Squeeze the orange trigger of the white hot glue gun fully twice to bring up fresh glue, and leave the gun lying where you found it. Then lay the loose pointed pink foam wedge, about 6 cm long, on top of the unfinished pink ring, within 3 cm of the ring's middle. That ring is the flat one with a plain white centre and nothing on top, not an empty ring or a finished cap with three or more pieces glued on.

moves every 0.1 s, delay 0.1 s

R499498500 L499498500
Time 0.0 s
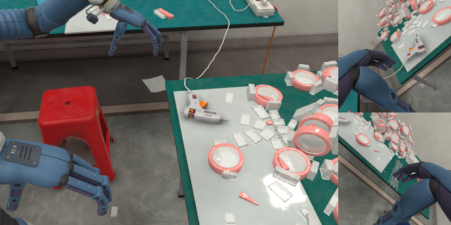C543 R458612322500600500599500511116t515473639i523611642m506611642r489611637e392615218 L476635466500600500401500490116t515527639i523389642m506389642r490388637e376646537

L503501500500501500500t500497501i500504500m500504500r500504500
L509504499500502500500t500494502i500507500m500507500r500507500
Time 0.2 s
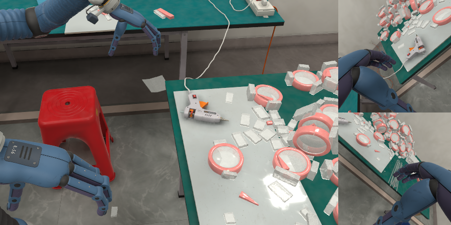C543 R458612322500600500599500511116t515473639i523611642m506611642r489611637e392615218 L476635466500600500401500490116t515527639i523389642m506389642r490389637e376646537

L520511497500503500500t500491502i500510500m500510500r500510500
L532517494500505500500t500490501i500510500m500510500r500510500
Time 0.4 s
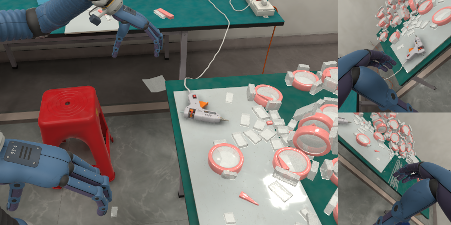C543 R458612322500600500599500510116t515473639i523611642m506611642r489611637e392615218 L480637466500600500400500492109t515521641i523397642m506396642r490396637e378647535

R499499501 L540522492500507499500t500494500i500510500m500511500r500510500
L544524492500508499500t500495501i500505500m500505500r500505500
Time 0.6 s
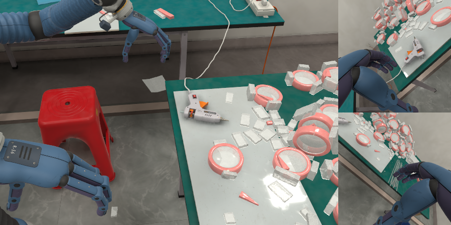C543 R458612322500600500599500510116t515473639i523611642m506611642r489611637e392615218 L489642464499600500400499497096t515514641i523403642m506403642r490403637e381649531

L546525492500509499500t499497502i500504500m500504500r500504500
L547525491500509499500t499495503i500501500m500501500
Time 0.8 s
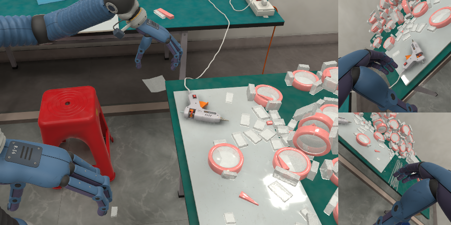C543 R458612322500600500599500511116t515473639i523611642m506611642r489611637e392615218 L499648462499600500400499504092t515513642i523406642m506406642r490405637e385650526

L546526491500508499500t500488503i500506500m500503500
L545527492500508499500t500501498i500501500m500501500e521503474
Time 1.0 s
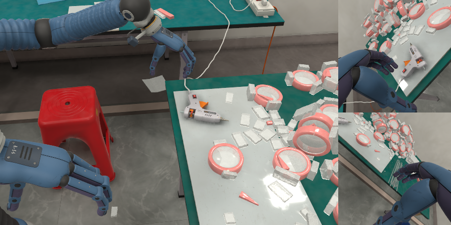C543 R458612322500600500599500511116t515473639i523611642m506611642r489611637e392615218 L509654460499600500400499510086t515508644i523408642m506407642r490406637e390651521

L542527493500508498500t500504500e519502476
L537526494500507498500t500502500i500499500
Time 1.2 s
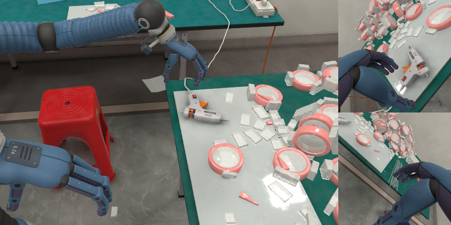C543 R458612322500600500599500511116t515473639i523611642m506611642r489611637e392615218 L518660458499600500401499516087t515510643i523408642m506408642r490406637e394651516

L527521495500505499500t500500499i500499500m500499500
L517514497500503499500t501497498
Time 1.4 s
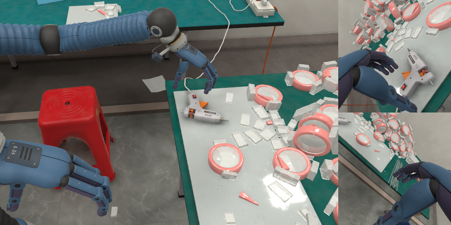C543 R458613322500600500599500510116t515473639i523611642m506611642r489611637e392615218 L525665457499600500402499520088t515510644i523408642m506408642r490406637e397652511

L509507499t500500498
hold
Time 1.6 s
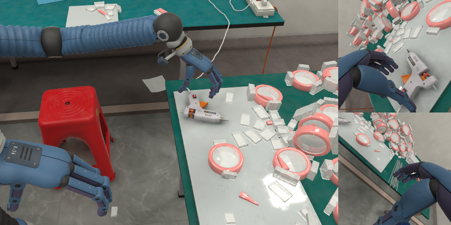C543 R458612322500600500599500510116t515473639i523611642m506611642r489611637e392615218 L527667456499600500402499521088t515510642i523407642m506407642r490406637e398652510

hold
hold
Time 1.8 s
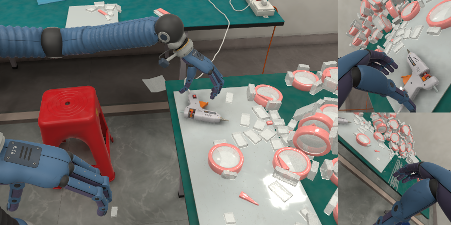C543 R458612322500600500599500510116t515473639i523611642m506611642r489611637e392615218 L527668456500600500402500521088t515510642i523407642m506407642r490406637e398652510

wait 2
L498497502
hold
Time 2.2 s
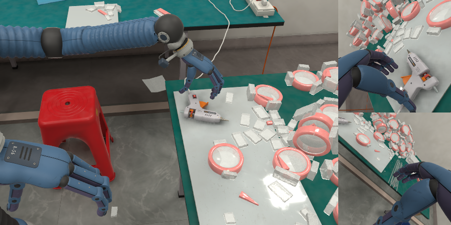C543 R458612322500600500599500510116t515473639i523611642m506611642r489611637e392615218 L527668456500600500402500521088t515511642i523407642m506407642r490406637e398652510

hold
L499498500
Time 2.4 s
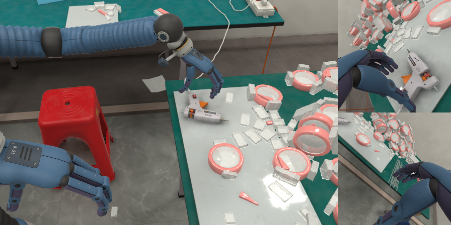C543 R458612322500600500599500511116t515473639i523611642m506611642r489611637e392615218 L527667456500600500402500521088t515511642i523407642m506407642r490406637e398652510

hold
L499499501
L499504501
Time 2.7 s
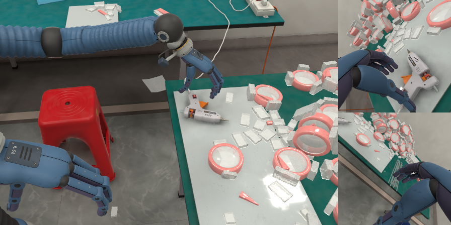C543 R458612322500600500599500511116t515473639i523611642m506611642r489611637e392615218 L527667456500600500402500521088t515511642i523407642m506407642r490406637e398652510

L499510500
L499516499
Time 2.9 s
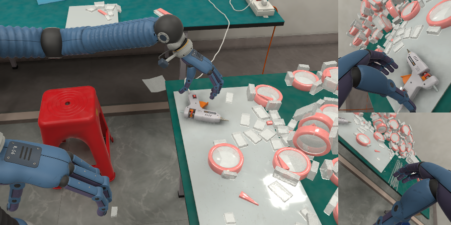C543 R458612322500600500599500511116t515473639i523611642m506611642r489611637e392615218 L527669456500600500402500521088t515511642i523407642m506407642r490406637e397653510

L499519499
L499517500
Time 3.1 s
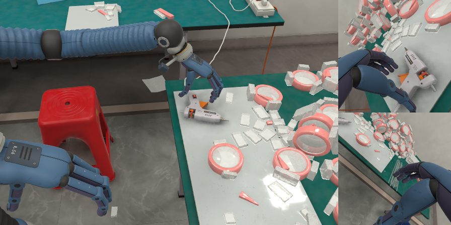C543 R458612322500600500599500511116t515473639i523611642m506611642r489611637e392615218 L527674456500600500402500521088t515511642i523407642m506407642r490406637e397655509

L499512500
L499507501
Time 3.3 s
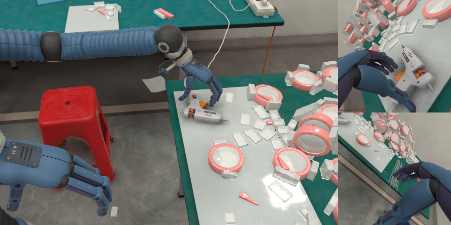C543 R458612322500600500599500511116t515473639i523611642m506611642r489611637e392615218 L527677456500600500402500521088t515511642i523407642m506407642r490406637e396657509

L499504501
L499501501
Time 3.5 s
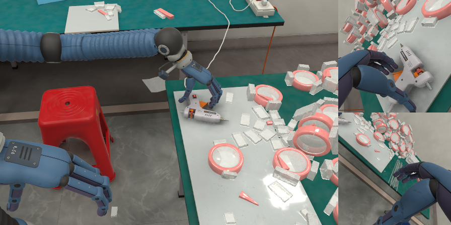C543 R458612322500600500599500511116t515473639i523611642m506611642r489611637e392615218 L527678456500600500402500521088t515511642i523407642m506407642r490406637e396657509

hold
Lt500498500i500502500m500502500r500502500
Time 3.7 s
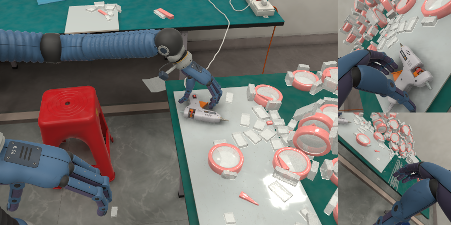C543 R458612322500600500599500511116t515473639i523611642m506611642r489611637e392615218 L527679456500600500402500521088t515511642i523407642m506407642r490406637e396657509

L499498500t500495500i500505500m500505500r500505500
Li500505500m500505500r500505500
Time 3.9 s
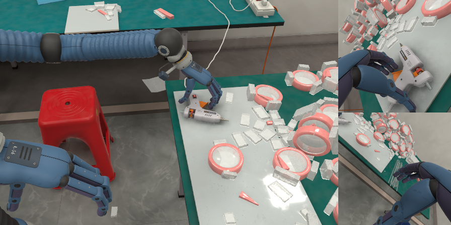C543 R458612322500600500599500510116t515473639i523611642m506611642r489611637e392615218 L527679456500600500402500521084t515509641i523410642m506409642r490409637e396657509

Lt500496500i500505500m500505500r500505500
Lt500495501i500505500m500505500r500505500
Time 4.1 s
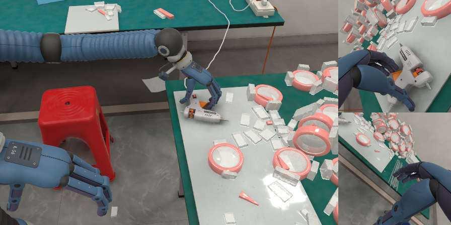C543 R458612322500600500599500510116t515473639i523611642m506611642r489611637e392615218 L527679456500600500402500521078t515505642i523413642m506412642r490412637e396658509

Lt500495501i500505500m500499500r500505500
Lt500495501i500505500m500498500r500505500
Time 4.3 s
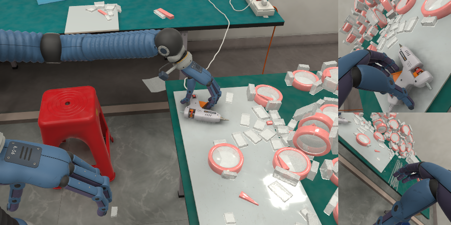C543 R458612322500600500599500510116t515473639i523611642m506611642r489611637e392615218 L527679456500600500402500521072t515502642i523416642m506413642r490415637e396657509

Lt500495501i500505500r500505500
Lt500495501i500505500r500505500
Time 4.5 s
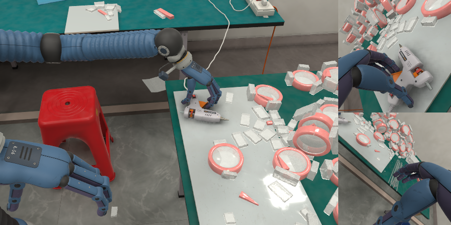C543 R458612322500600500599500511116t515473639i523611642m506611642r489611637e392615218 L527679456500600500402500521069t515499643i523419642m506411642r490418637e396657509

Lt500495501i500505500r500505500
Lt500501500i500505500r500505500
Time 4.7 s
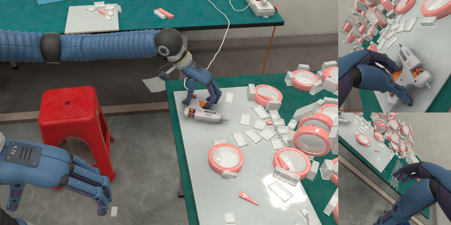C543 R458612322500600500599500511116t515473639i523611642m506611642r489611637e392615218 L527679456500600500402500521066t515497643i523422642m506411642r490422637e396657509

Lt500494501i500503499m500502499r499500500
Lt500481503i499510498m500506499r500498500
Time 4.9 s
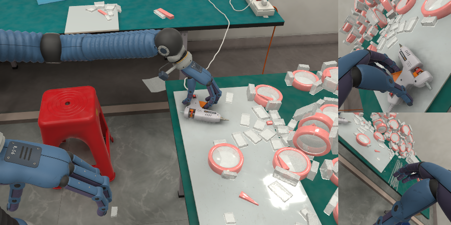C543 R458612322500600500599500511116t515473639i523611642m506611642r489611637e392615218 L527679456500600500402500521065t515498643i523423642m506412642r490424637e396657509

Lt501468503i499515497m500509499
Lt502468502i498518496m500509499
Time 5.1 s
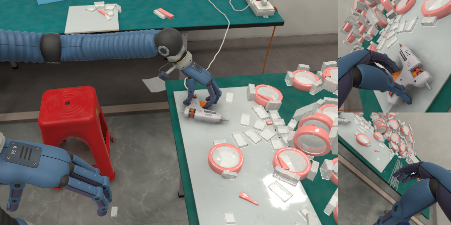C543 R458612322500600500599500511116t515473639i523611642m506611642r489611637e392615218 L527679456500600500402500521054t514489645i523423642m506416641r490422637e396657509

Lt502472500i498523495m500510499r500501500
Lt502476499i498526494m500510499r500505500
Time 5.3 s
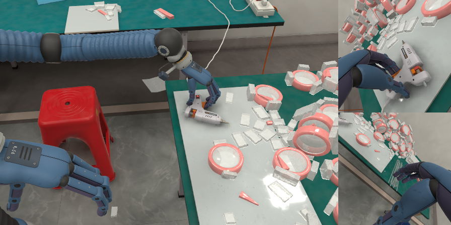C543 R458612322500600500599500511116t515473639i523611642m506611642r489611637e392615218 L527679456500600500402500521045t514482646i523424642m506420641r490422637e396658509

Li498527493r500507500
Lt503475499
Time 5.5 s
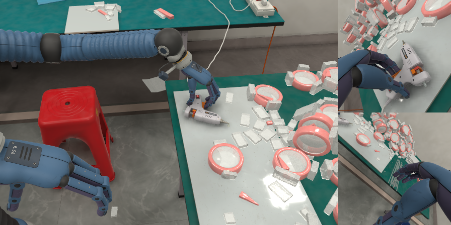C543 R458612322500600500599500511116t515473639i523611642m506611642r489611637e392615218 L527678456500600500402500521045t514483646i524425642m506421642r490426637e396658509

Li497525493m500507498
hold
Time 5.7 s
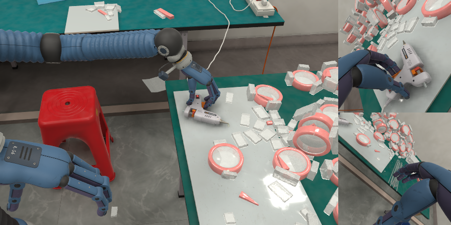C543 R458612322500600500599500511116t515473639i523611642m506611642r489611637e392615218 L527678456501600500402500521045t514484646i524426642m506422642r490428637e396658509

hold
Lt503481500i498517496m500504499
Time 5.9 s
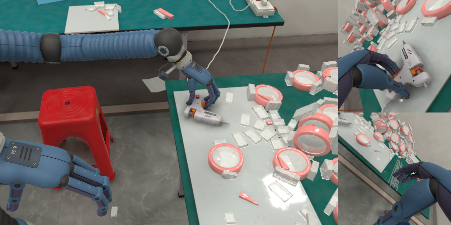C543 R458612322500600500599500510116t515473639i523611642m506611642r489611637e392615218 L527678456501600500402500521045t514484646i523426642m506422642r490429637e396658509

Lt501495500i500505499m500501500
Lt500501500i500499500m500499500
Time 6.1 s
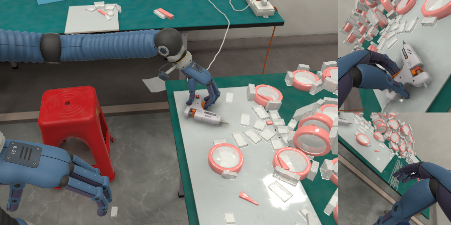C543 R458612322500600500599500510116t515473639i523611642m506611642r489611637e392615218 L527678456501600500402500521047t514485645i523425643m506421642r490429637e396658509

Lr500499500
Lr500498500
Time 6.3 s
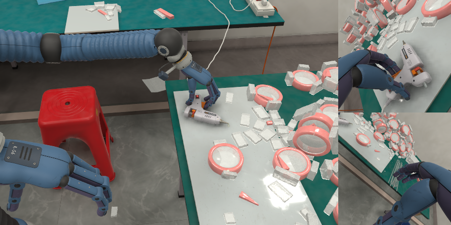C543 R458612322500600500599500510116t515473639i523611642m506611642r489611637e392615218 L527678456500600500402500521052t514488645i523423643m506418642r490428637e396658509

Lt500498501i500501500m500501500
Lt500500501i500498500m500499500r500496500
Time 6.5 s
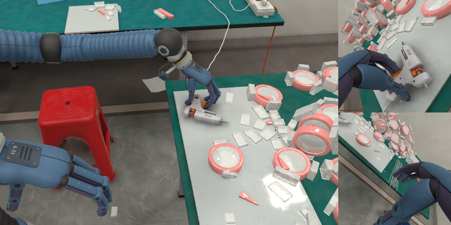C543 R458612322500600500599500510116t515473639i523611642m506611642r489611637e392615218 L527678456500600500402500521054t513489645i523423643m506418642r490427637e396658509

Lt501508499i500493500m500495500r500491500
Lt502515497i500489500m500491500r500487500
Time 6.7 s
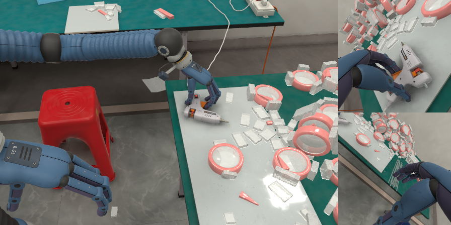C543 R458612322500600500599500510116t515473639i523611642m506611642r489611637e392615218 L527678456500600500402500521060t513492645i523420643m506414642r490423637e396657509

Lt502519495i500489500m499489500r500487500
Lt501512496i500495499m499493500
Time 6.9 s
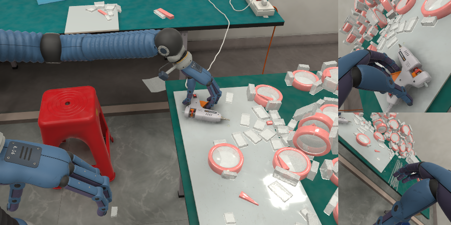C543 R458612322500600500599500511116t515473639i523611642m506611642r489611637e392615218 L527679456500600500402500521079t515504643i523412643m506407642r490414638e396658509

Lt500504499m500499500
Lt500498500m500503500
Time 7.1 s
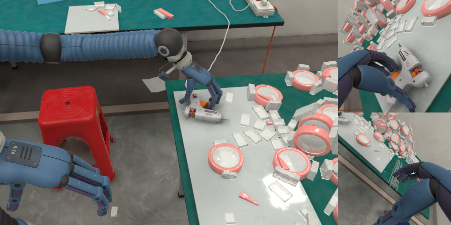C543 R458612322500600500599500511116t515473639i523611642m506611642r489611637e392615218 L527679456500600500402500521086t515509641i523411642m506405642r490410637e396658509

Lm500504500
Li500502500m500501500r500502500
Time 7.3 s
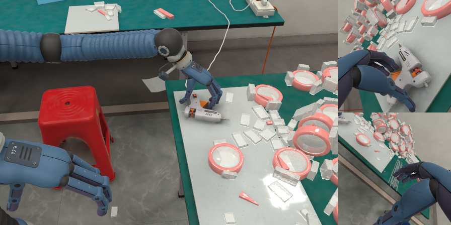C543 R458612322500600500599500511116t515473639i523611642m506611642r489611637e392615218 L527679456500600500402500521082t515506641i523411642m506407642r490410637e396657509

Lt499496501i500505500m500504500r500505500
Lt499495501i500505500m500505500
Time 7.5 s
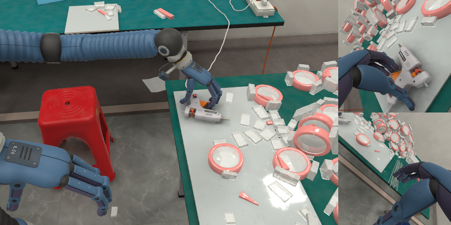C543 R458612322500600500599500511116t515473639i523611642m506611642r489611637e392615218 L527679456500600500402500521079t515505642i523413642m506408642r490412637e396657509

Lt500495501i500505500m500505500r500505500
Lt500495501i500505500m500505500r500505500
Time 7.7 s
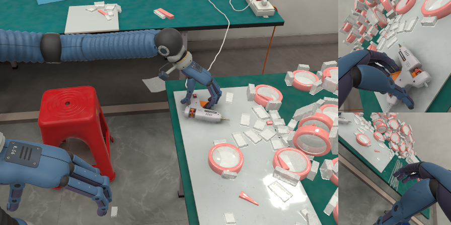C543 R458612322500600500599500511116t515473639i523611642m506611642r489611637e392615218 L527679456500600500402500521072t515501642i523416642m506412642r490415637e396657509

Lt500495501i500505501m500505500r500505500
Lt500495501i500505501m500499500r500505500
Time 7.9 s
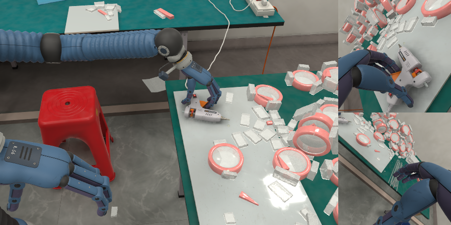C543 R458612322500600500599500511116t515473639i523611642m506611642r489611637e392615218 L527679456500600500402500521066t515499643i523420642m506415642r490419637e396657509

Lt500496500i500505500m500498500r500505500
Lt500501500i500506500r500505500
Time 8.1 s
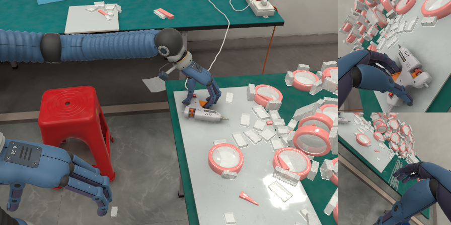C543 R458612322500600500599500511116t515473639i523611642m506611642r489611637e392615218 L527679456500600500402500521063t515496643i523423643m506413642r490422638e396657509

Li500506500r500505500
Lt500492501i499504499m500503499r499500500
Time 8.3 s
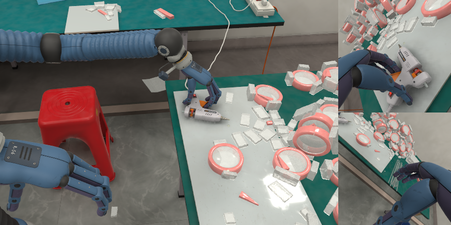C543 R458612322500600500599500511116t515473639i523611642m506611642r489611637e392615218 L527679456500600500402500521064t515498643i524425643m506413642r490425638e396657509

Lt501477503i499508498m500506499r500498500
Lt501465502i498514496m500509498r500498500
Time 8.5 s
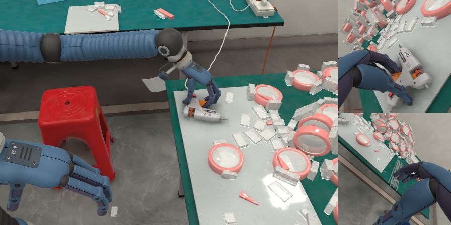C543 R458612322500600500599500511116t515473639i523611642m506611642r489611637e392615218 L527679456500600500402500521058t515493644i523425642m506415642r489424638e396657509

Lt502468501i498518495m500509498
Lt502471500i498524494m500512498r500502500
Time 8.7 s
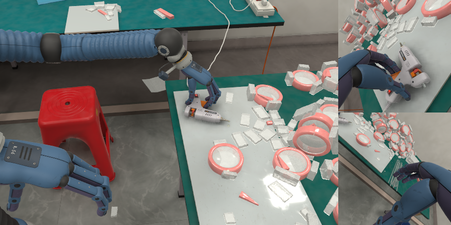C543 R458612322500600500599500511116t515473639i523611642m506611642r489611637e392615218 L527679456500600500402500521046t514482645i523424642m506419641r489424637e396658509

Lt503473499i498527493m500510499r500506500
Li497528492m500509499r500508499
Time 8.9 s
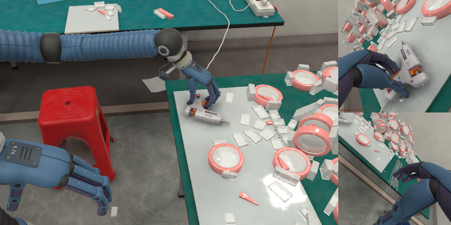C543 R458612322500600500599500511116t515473639i523611642m506611642r489611637e392615218 L527678456500600500402500521044t514482646i524425642m506421641r489426638e396658509

Lm500509499
Lr500502500
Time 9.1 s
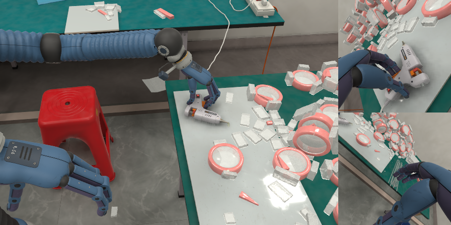C543 R458612322500600500599500511116t515473639i523611642m506611642r489611637e392615218 L527678456501600500402500521044t514482645i523426643m506422641r489432637e396658509

hold
hold
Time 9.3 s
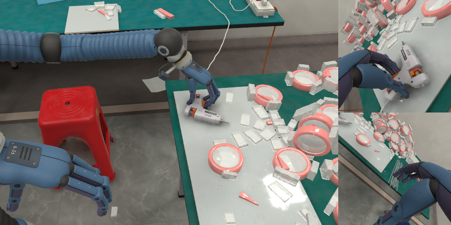C543 R458612322500600500599500510116t515473639i523611642m506611642r489611637e392615218 L527678456501600500402500521044t513482645i523426643m506422642r489432637e396658509

hold
R505501504500499500500t500502501i500498500m500498500r500498500 Lt503481500i498519495m500506499
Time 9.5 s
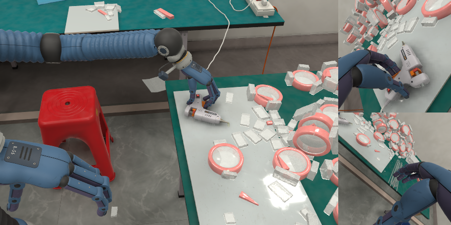C543 R458612322500600500599500510116t515473639i523611642m506611642r489611637e392615218 L527678456501600500402501521044t513482645i523426643m506422642r489432637e396658509

R513506508500497500500t500505502i500495500m500494500r500494500 Lt501495500i500506499m500502500
R524512514500495500500t500508502i500492500m500491500r500491500 Lt500501500i500499500m500499500
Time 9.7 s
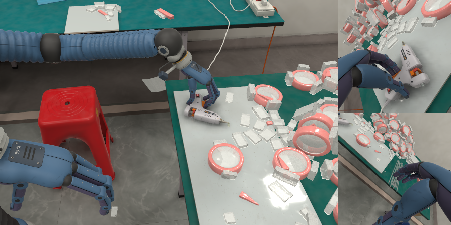C543 R461614323500600500599500512116t515475640i523608642m506608642r489609637e393616219 L527678456501600500402500521045t514484645i523425643m506422642r489432637e396658509

R533517518500493500500t500510502i500490500m500490500r500490500 L499499501r500499500
R539521520500491501500t500510501i500489500m500490500r500490500 Li499499500r500498500
